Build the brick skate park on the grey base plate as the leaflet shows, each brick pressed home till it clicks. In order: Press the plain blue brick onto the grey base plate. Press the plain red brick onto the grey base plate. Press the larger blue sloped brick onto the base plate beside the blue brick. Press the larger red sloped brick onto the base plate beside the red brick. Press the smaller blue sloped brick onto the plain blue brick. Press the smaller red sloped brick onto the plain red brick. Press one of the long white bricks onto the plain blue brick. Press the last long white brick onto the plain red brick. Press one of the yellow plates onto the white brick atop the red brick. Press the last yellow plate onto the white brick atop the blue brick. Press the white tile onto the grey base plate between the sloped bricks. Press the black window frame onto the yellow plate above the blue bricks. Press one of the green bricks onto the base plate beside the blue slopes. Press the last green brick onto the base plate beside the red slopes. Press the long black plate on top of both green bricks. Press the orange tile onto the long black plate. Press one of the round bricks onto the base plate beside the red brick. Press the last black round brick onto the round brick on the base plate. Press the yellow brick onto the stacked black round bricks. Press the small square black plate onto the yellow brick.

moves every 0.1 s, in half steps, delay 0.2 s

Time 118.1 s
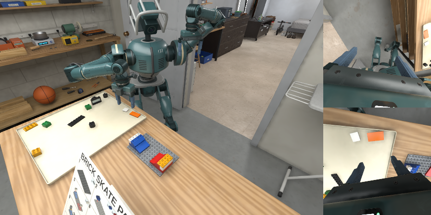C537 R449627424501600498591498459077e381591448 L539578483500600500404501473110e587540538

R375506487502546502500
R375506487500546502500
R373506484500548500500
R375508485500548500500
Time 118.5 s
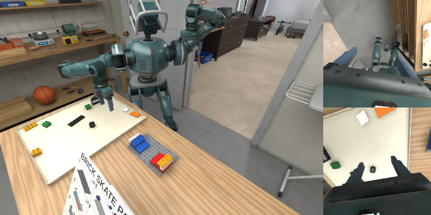C537 R423628421500600499573499431077e365592462 L539578483500600500404501473110e587540538

R377508485500546500500
R375510487500546502500
R375510487502546502500
R375512485502548500500
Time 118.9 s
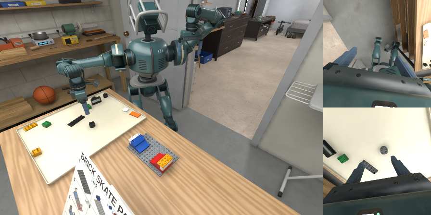C537 R396629417500600499544499410077e354594476 L539578483500600500404501473110e587540538

R377512485500548500500
R377512487500546502500
R377512487500546502500
R375514485500546500500
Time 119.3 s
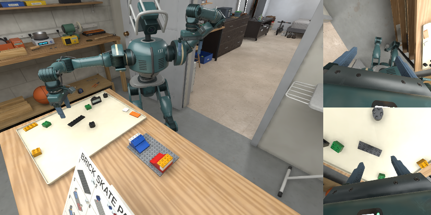C537 R369632414500600500510500401077e350594485 L539578483501600500404501473110e587540538

R377518485500546500500
R379520485500546502500
R387520484500544502500
R395520485498540502500e522494454 Le500500500
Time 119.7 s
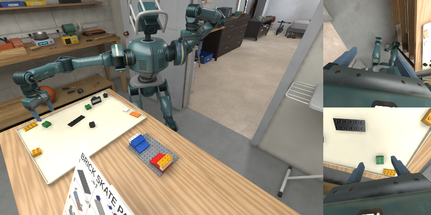C537 R342635411500600501476501403077e350594485 L539578483501600500404501473110e587540538

R415520486498532502500
R435520488498526502500
R463524491500516502500
R487524494500506502500
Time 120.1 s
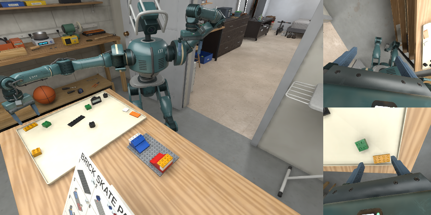C537 R321639408500600500450500413077e354593477 L539578483501600500404501473110e587540538

R498514498
R500504498500500500500
hold
R502500498
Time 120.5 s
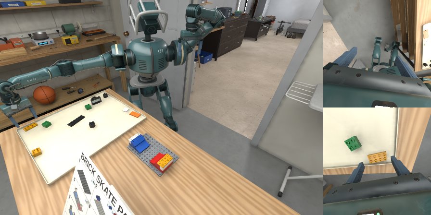C537 R318643408500600500446500416077e357594472 L539578483501600500404501473110e587540538

R500504500500500500505
R498522500498500502500
R496540500
R496542501498500502500
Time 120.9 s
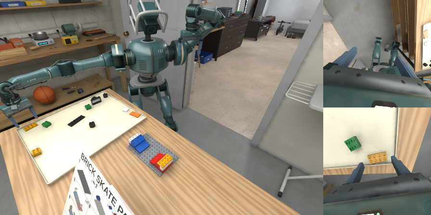C537 R318644407500600500446500416082e357594472 L539578483501600500404501473110e587540538

R498532500
R500518500
R500510498
R500504500
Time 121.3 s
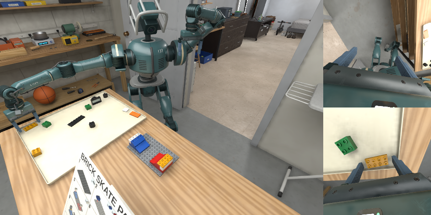C537 R317652408499600499446498416082e356597474 L539578483501600500404501473110e587540538

hold
hold
hold
R500500500500500500460
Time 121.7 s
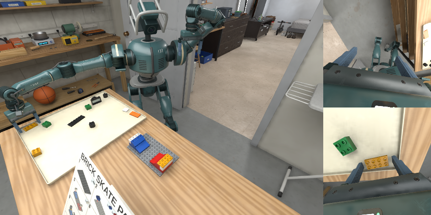C537 R317653408499600499446498416082e356597474 L539578483501600500404501473110e587540538

R500500500500500500460
R500500500500500500460
R500500500500500500460
R500500500500500500460
R500500500500500500490
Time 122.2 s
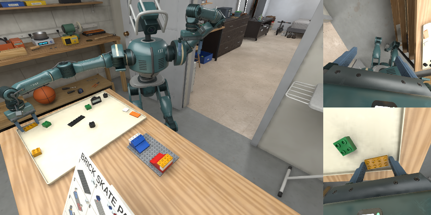C537 R317653408499600499446498416064e356597474 L539578483501600500404501473110e587540538

R500498500500500500490
R500486500500500500490
R506472499
R527462495
R552456490500502500500
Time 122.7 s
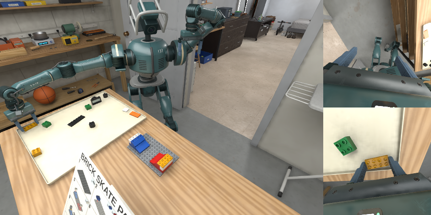C537 R317652408499600499446498416063e356597474 L539578483501600500404501473110e587540538

R581458484
R605462481502504500500
R622470477502504500500
R626476475500504498500
